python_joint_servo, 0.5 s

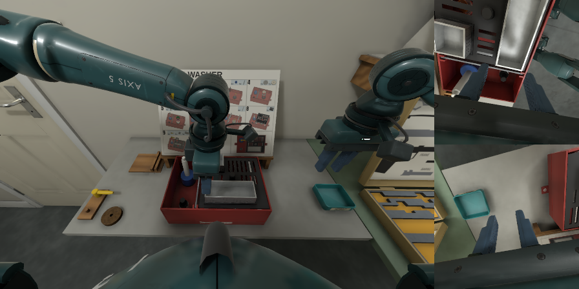R joints 116 69 -100 127 106 -96 59, 341 -270 201, 1 -1 -100, 1 100 -1, 29. L joints 119 17 -106 116 -68 76 1, 328 25 171, 1 6 -100, -100 2 -1, 56. Torso joints 363. Base. Head 0 42. Camera 113 0 477, 74 0 -67, 0 -100 0
right.servo_j([2.031, 1.210, -1.743, 2.225, 1.846, -1.680, 1.029])
right.gripper.move(0.029)
left.servo_j([2.075, 0.299, -1.842, 2.031, -1.185, 1.334, 0.021])
left.gripper.move(0.056)
torso.move(0.363)
base.move(0.000, 0.000, 0.000)
head.move(0.000, 0.734)

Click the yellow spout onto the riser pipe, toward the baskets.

right.servo_j([2.029, 1.209, -1.745, 2.226, 1.845, -1.679, 1.031])
left.servo_j([2.124, 0.731, -1.954, 2.221, -1.266, 1.384, -0.210])
